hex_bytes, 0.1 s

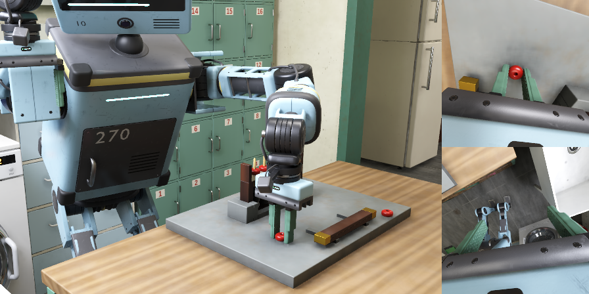R -376 176 962, 0 100 0, -84 0 -55, 110. L 127 439 933, 0 100 -1, -71 1 70, 24. Base. Camera 476, 0 26 96, 100 -1 0

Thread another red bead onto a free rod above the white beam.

8008008008008008000007E5811774800800800CE0800800800
